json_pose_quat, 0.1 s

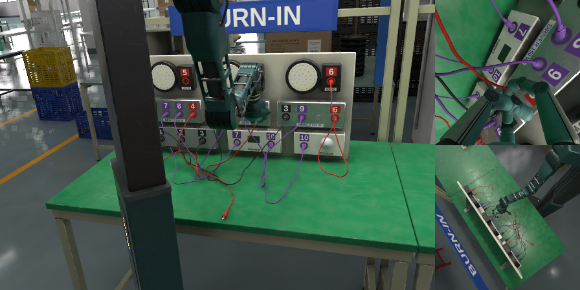R 397 350 182, 43 56 -71, 44 55 71, 15, tips 0 30 106, 8 4 148, -7 4 147. Base. Camera -232 -895 676, 32 87 -39, 93 -37 -7
{"arm": {"position": [0.397, 0.350, 0.182], "rotation": [0.123, 0.304, 0.873, 0.362], "gripper": 0.015, "thumb": [0.000, 0.030, 0.106], "index": [0.008, 0.004, 0.148], "middle": [-0.007, 0.004, 0.147]}, "base": [0.000, 0.000, 0.000]}

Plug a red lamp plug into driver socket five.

{"arm": {"position": [0.401, 0.355, 0.182], "rotation": [0.123, 0.304, 0.872, 0.362], "gripper": 0.014, "index": [-0.007, -0.004, 0.138], "middle": [0.007, -0.004, 0.137]}, "base": [0.000, 0.000, -0.001]}
